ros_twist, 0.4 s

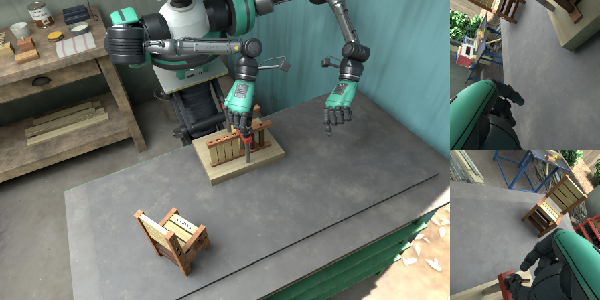R 518 4 209, 1 1 -100, 68 -73 0, 8, tips 17 31 124, 15 65 125, 6 44 75, -10 40 66, -22 39 59. L 590 294 142, 36 10 -93, -27 96 0, 55, tips 15 0 125, 15 -94 126, 6 -44 74, -10 -41 66, -21 -39 59. Base. Camera 1121 -270 843, -64 21 -74, 40 91 -9

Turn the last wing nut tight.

right_twist: {linear: {x: -0.005, y: 0.001, z: 0.022}, angular: {x: -0.03, y: -0.03, z: 2.23}}
right_gripper: {position: 0.010}
right_thumb: {thumb_x: -0.007, thumb_y: -0.005, thumb_z: 0.000}
right_index: {index_x: 0.000, index_y: 0.000, index_z: 0.000}
right_middle: {middle_x: 0.000, middle_y: 0.000, middle_z: 0.000}
right_ring: {ring_x: 0.000, ring_y: 0.000, ring_z: 0.000}
right_little: {little_x: 0.000, little_y: 0.000, little_z: 0.000}
left_twist: {linear: {x: 0.000, y: 0.000, z: 0.000}, angular: {x: 0.00, y: 0.00, z: 0.00}}
left_gripper: {position: 0.055}
left_thumb: {thumb_x: 0.000, thumb_y: 0.000, thumb_z: 0.000}
left_index: {index_x: 0.000, index_y: 0.000, index_z: 0.000}
left_middle: {middle_x: 0.000, middle_y: 0.000, middle_z: 0.000}
left_ring: {ring_x: 0.000, ring_y: 0.000, ring_z: 0.000}
left_little: {little_x: 0.000, little_y: 0.000, little_z: 0.000}
cmd_vel: {linear: {x: 0.000, y: 0.000}, angular: {z: 0.000}}
